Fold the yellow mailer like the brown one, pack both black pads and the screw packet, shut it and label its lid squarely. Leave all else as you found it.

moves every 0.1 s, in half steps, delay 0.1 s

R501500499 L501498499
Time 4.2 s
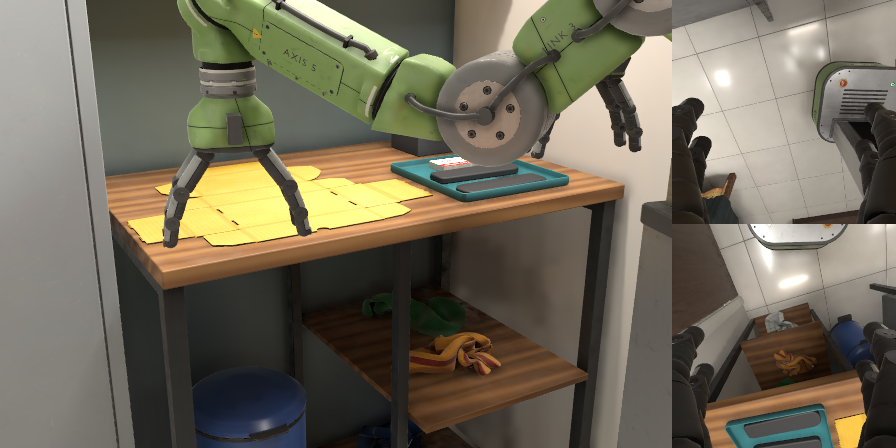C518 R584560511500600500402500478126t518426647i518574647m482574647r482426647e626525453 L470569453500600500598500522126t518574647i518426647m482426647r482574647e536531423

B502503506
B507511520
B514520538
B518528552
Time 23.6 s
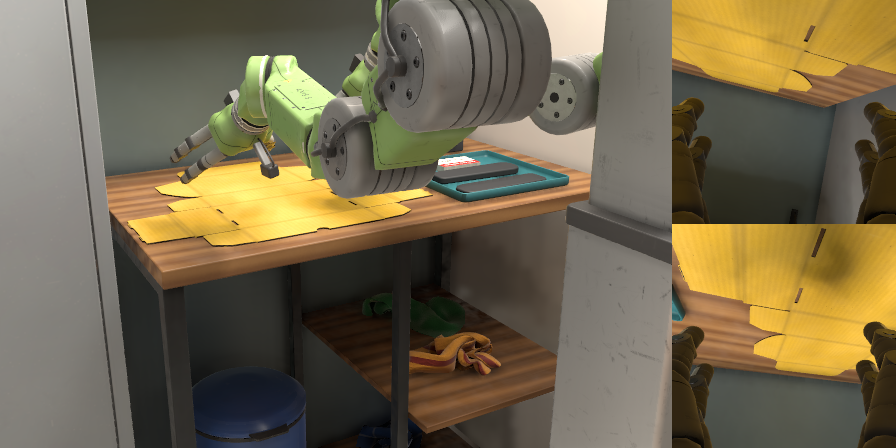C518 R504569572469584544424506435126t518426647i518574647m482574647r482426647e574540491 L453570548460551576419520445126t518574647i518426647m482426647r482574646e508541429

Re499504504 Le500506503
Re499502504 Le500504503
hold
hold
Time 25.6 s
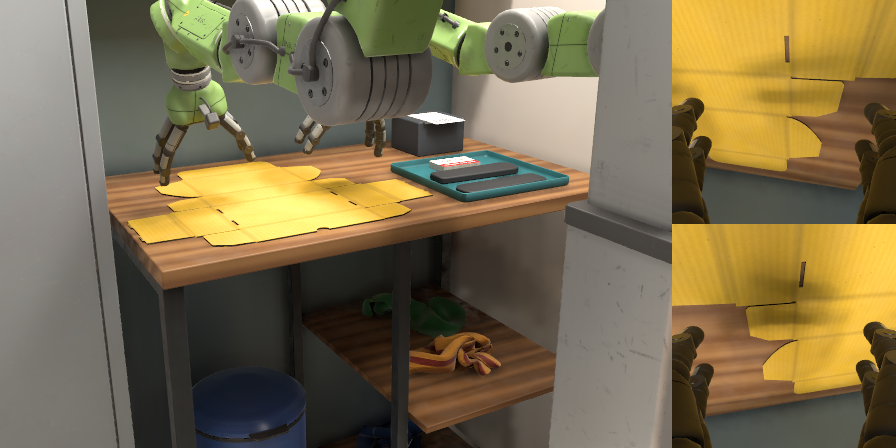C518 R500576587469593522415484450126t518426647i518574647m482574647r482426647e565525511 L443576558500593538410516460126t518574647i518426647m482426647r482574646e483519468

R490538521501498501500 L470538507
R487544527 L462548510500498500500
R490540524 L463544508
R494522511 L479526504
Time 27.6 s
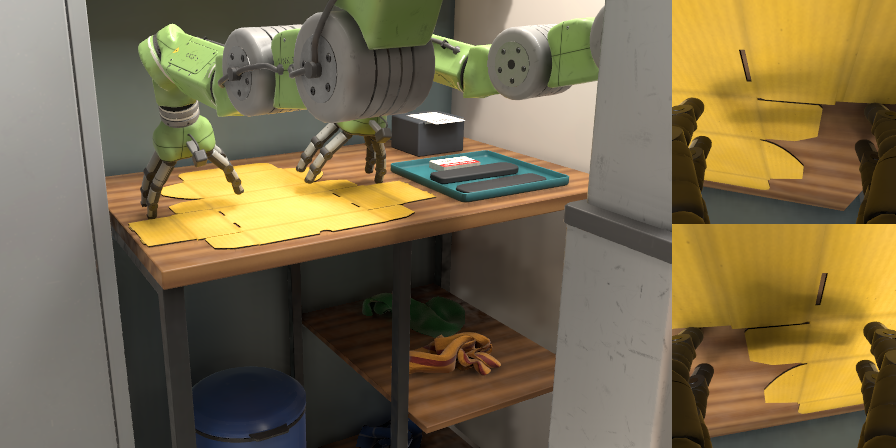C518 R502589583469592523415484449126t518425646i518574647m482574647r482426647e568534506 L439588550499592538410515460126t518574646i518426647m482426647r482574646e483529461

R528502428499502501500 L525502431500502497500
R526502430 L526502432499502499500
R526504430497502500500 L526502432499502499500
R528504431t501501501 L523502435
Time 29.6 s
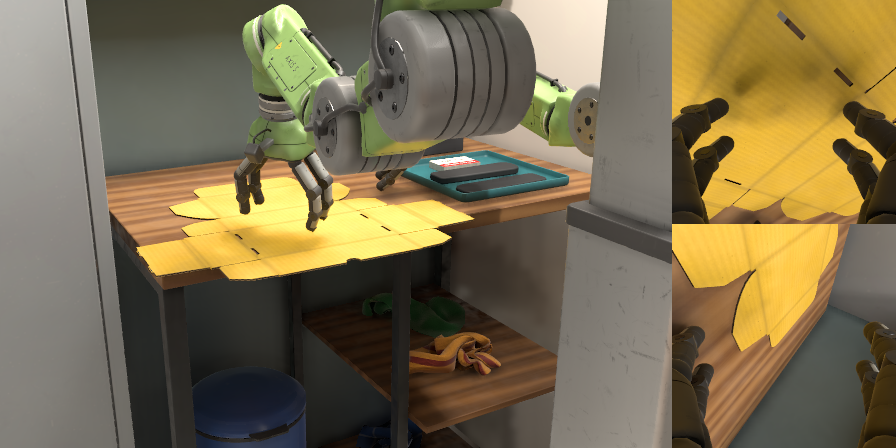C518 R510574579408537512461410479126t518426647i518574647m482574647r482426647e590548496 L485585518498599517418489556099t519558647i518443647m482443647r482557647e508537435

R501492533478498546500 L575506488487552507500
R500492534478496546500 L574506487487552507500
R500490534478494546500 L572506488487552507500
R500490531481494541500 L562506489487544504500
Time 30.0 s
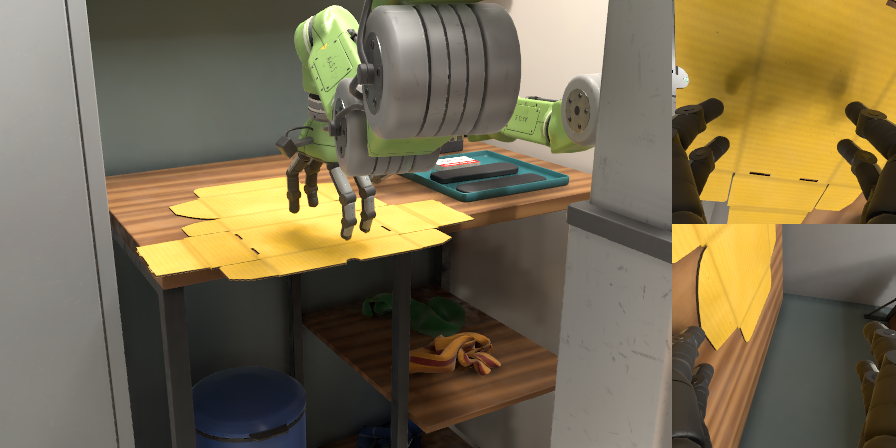C518 R509572585401509506491401492126t518426647i518574647m482574647r482426647e590545510 L499586515497600509442491581100t519558646i518442647m482443647r482558646e511537434

R500490523486496531500 L550504491490534501500
R500492511491498517500 L527502493494520500500
hold
L500498497501500499500
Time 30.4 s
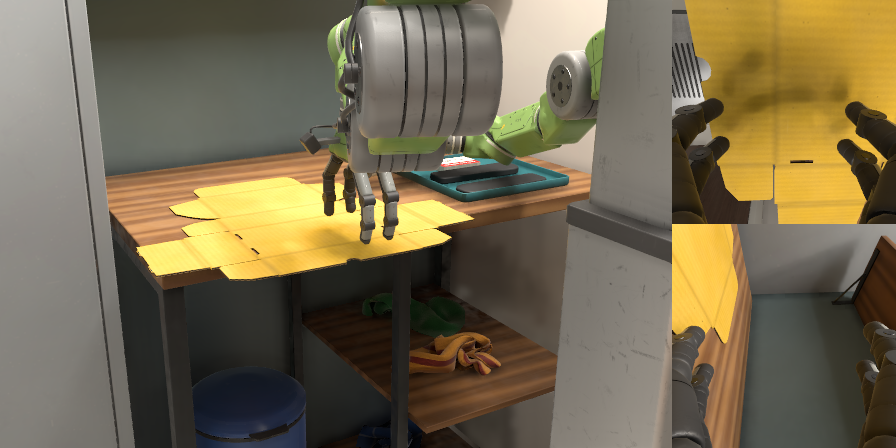C518 R510571589400494504506400499126t518426647i518574647m482574647r482426647e588540519 L506587514497600504457495590100t519558646i518442647m482443647r482558646e513537435

hold
L500498497
hold
hold
hold
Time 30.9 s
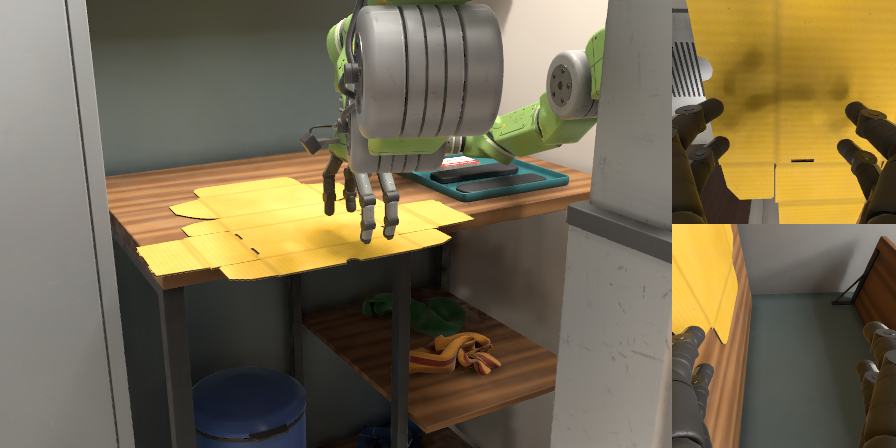C518 R509571589400494504506400499126t518426647i518574647m482574647r482426647e588540519 L506587514498600505456494590100t519558646i518442647m482443647r482558646e512537434

R500496494
hold
hold
L499498499
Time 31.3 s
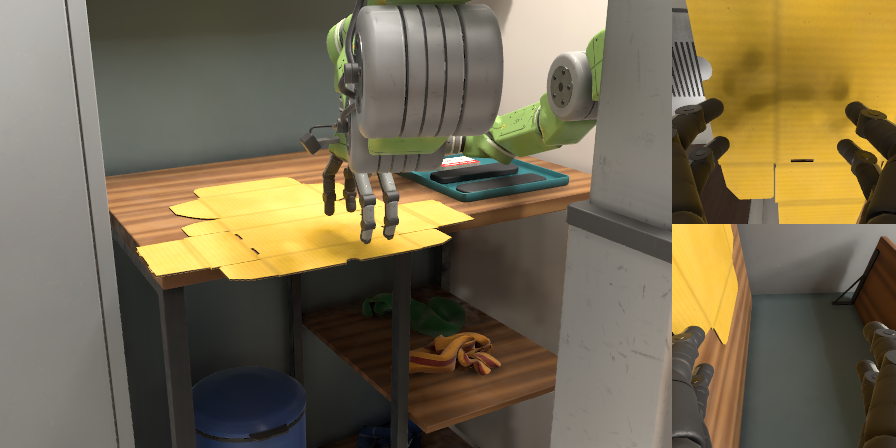C518 R509571588400494504506400499126t518426647i518574647m482574647r482426647e588541518 L506587514498600505456494590100t519558646i518442647m482443647r482558646e513537434

hold
L500506497
L501522496
L503530494503500503500
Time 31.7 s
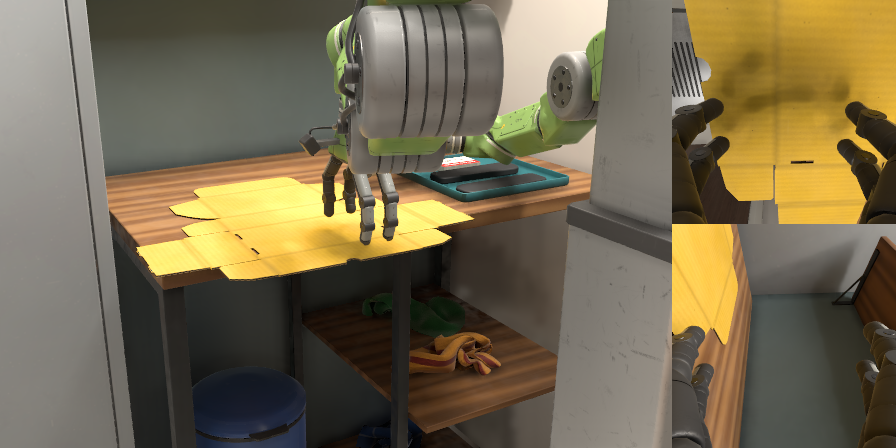C518 R509571589400494504506400499126t518426647i518574647m482574647r482426647e588540518 L506589514498600505456494590100t519558646i518442647m482443647r482558646e513538434

L503526494511500506500
L501518493520500509500
L503514492525500512500
L503510492527500513500
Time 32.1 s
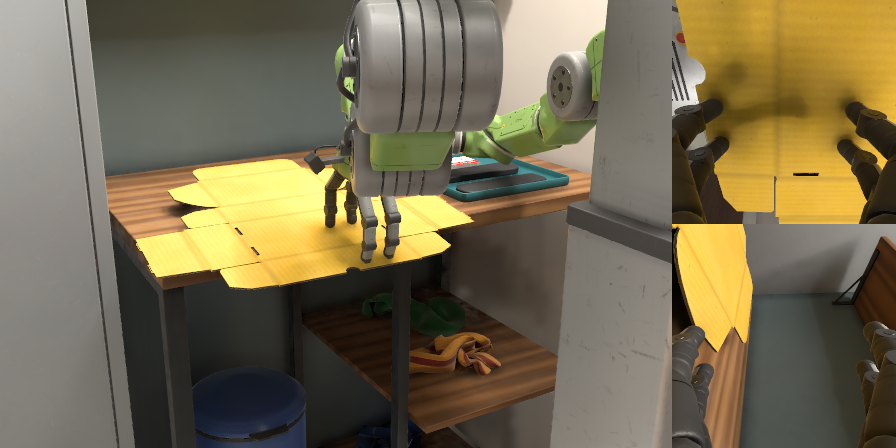C518 R509571588400494504506400499126t518426647i518574647m482574647r482426647e588540518 L506594513491598518457480588100t519558646i518442646m482442646r482558646e513543426

L503510492524500513500
L500506494518500510500
L500504497
hold
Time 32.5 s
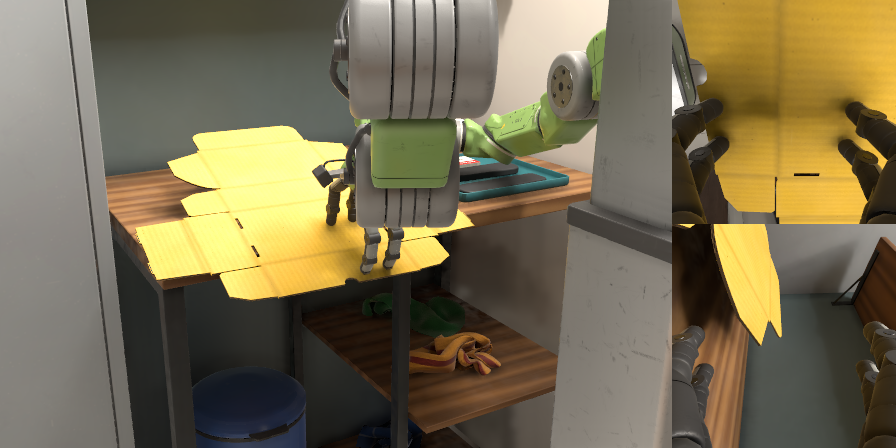C518 R509571588400494504506400499126t518426647i518574647m482574647r482426647e588540519 L506595513485594530459466585100t519558646i518442646m482442646r482558646e514546417

hold
R489498491
R468498481
R449498471
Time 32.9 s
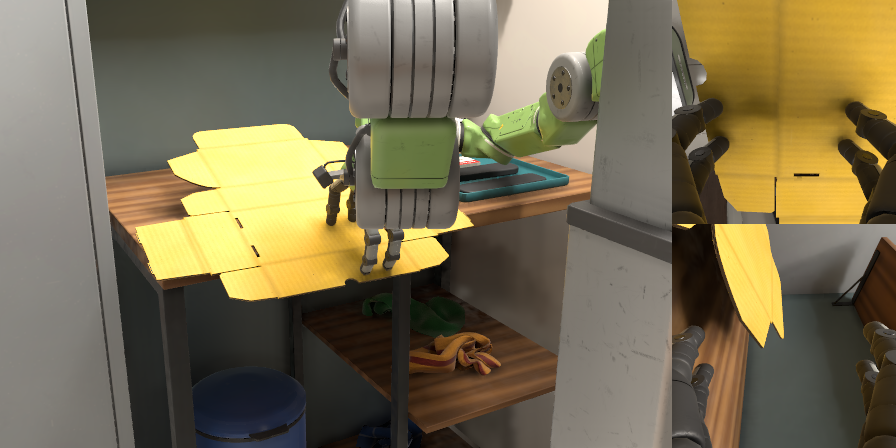C518 R506571587400494504506400499126t518426647i518574647m482574647r482426647e587541517 L506595513485594530459466585100t519558646i518442646m482442646r482558646e514546417

R441498465
R441498465 Li500501501r500500501
R447498468
R461498477 L500498500494500497500
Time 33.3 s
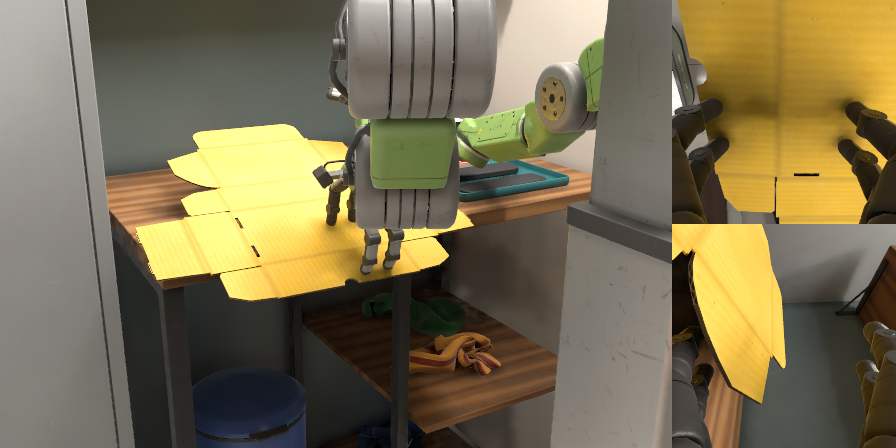C518 R494571580400494504506400499126t518426647i518574647m482574647r482426647e582544512 L506595513485594530459466585100t519558646i518442647m482442646r482558647e514546417

R482500487 L499496501485500493500
L499496504479500490500r500499500
Rt500500499 L499496504475498486500
L499496504472500486500i500500499
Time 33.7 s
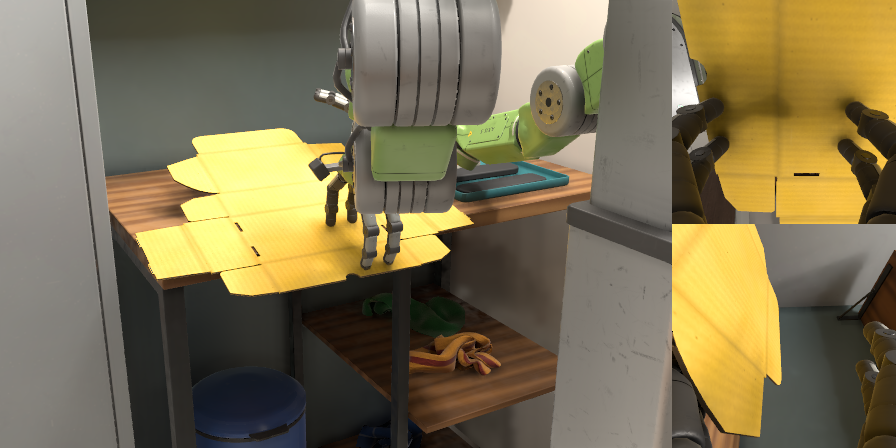C518 R491571579400494504506400499126t518426647i518574647m482574647r482426647e581544511 L506594513492598517456481588100t519558646i518442647m482442646r482558647e513543426

L496496504469500486500
L497502503469500486500
L497508503470500487500
R501490499500498500500 L499514499476500490500t500505500i500495500m500495500r500506501
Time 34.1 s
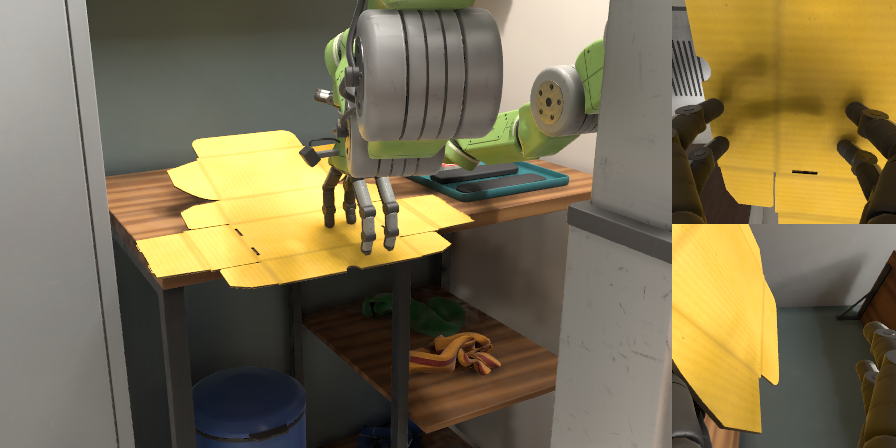C518 R491571579400494504506400499126t518425646i518574647m482574647r482426647e581544511 L506592514501600499456501590100t519558646i518442646m482442646r482557646e512537439

R503478494t500501501 L501516493485502493500t500511500i500489500m500489500r500514500
R506468489500496500500 L503516489t500512500i500485500m500485500r500522499
R507464485499494501500t500502502 L503518489493500499500t500507501r500523498
R507466485499490501500t500503502 L503518492t500504500r500521495
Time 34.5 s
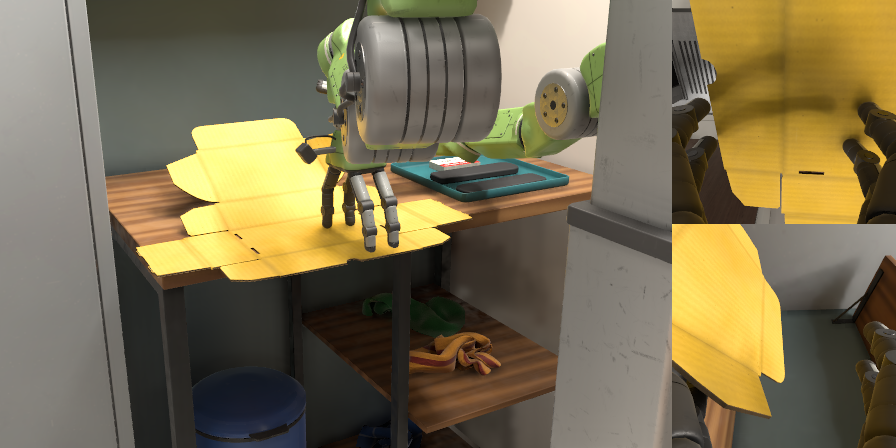C518 R493565577400493501507400499126t518424646i518574647m482574647r482426647e583545508 L506592513503600496456505590126t519571647i518427646m482427646r482574647e511536439

R507468485500488503500 L503514492t500503500r500510496
R509468483499488504500 Lt500502500r500502499
R510468479499486504500 L502512490r500494502
R510468476499486501500t501504501 L503512489r500491503
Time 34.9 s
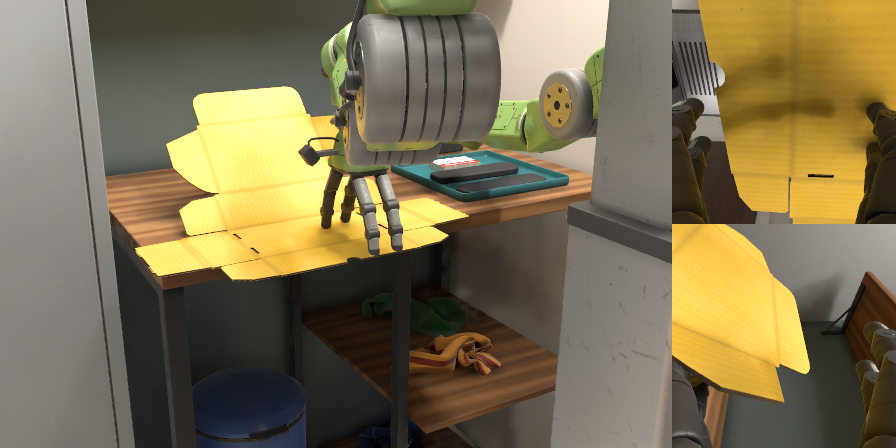C518 R495558573401491491509400500126t518425646i518574647m482574647r482426647e584545509 L506592512502600496456505589126t519577645i518426646m482426646r482582644e512536439

R510470476499486501500 L503512489t499497501
R510472473500486500500 L503512489r500493503
R510474473500486500500 L503512489494502497500t499494502r500492503
R509478472499488499500 L503512489t499493503r500491503
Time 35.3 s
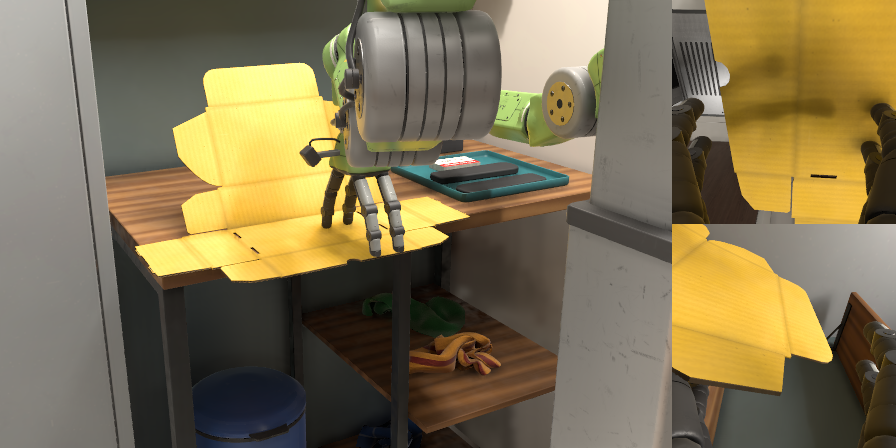C518 R497553568402491481509400501126t519426647i518574647m482574647r482426647e585544508 L507592512501600496456504590126t518578645i518426646m482426646r482578645e512537437

R507478473499488499500 L503512489t499493503r500491503
R506484480499490499500t500502501 L503510489t500494503r500492503
R503492489 Lt500494503
R501498496500500500500 Lr500493503
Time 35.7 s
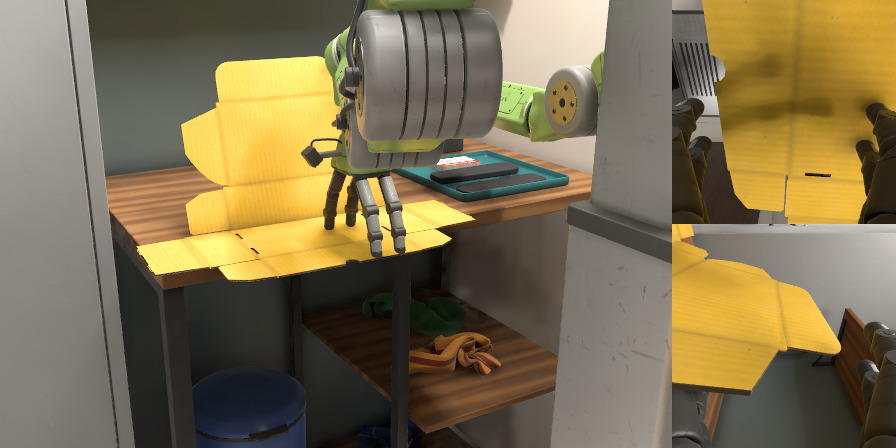C518 R498550564404492475508400502126t518427647i518574647m482574647r482426647e585544507 L507592511501600496456504590126t518575646i518426646m482426646r482575646e512537437

Lt500494502
Lt500494502
R501498493t500501500 L500518492500500500500
R504494484t501500500 L502526490511500506500t500494502
